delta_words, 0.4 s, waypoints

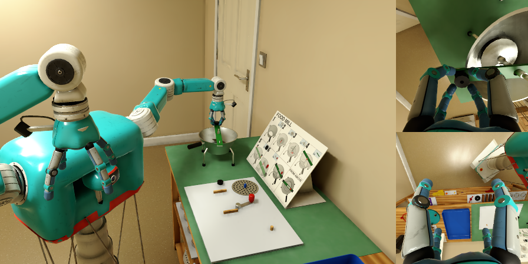R -224 333 516, 0 100 0, 58 0 81, 126, tips 0 -73 123, 72 0 123, 0 72 123, -72 0 123. L 101 666 1561, -1 100 0, 65 1 -76, 36, tips 0 24 123, 25 0 123, 0 -24 123, -24 0 123. Base. Camera 830, 0 42 91, 100 0 0

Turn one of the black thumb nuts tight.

R right 0 L away 1 ccw 50 open 1t500500500i500500500m500500500r500500500 B500500500
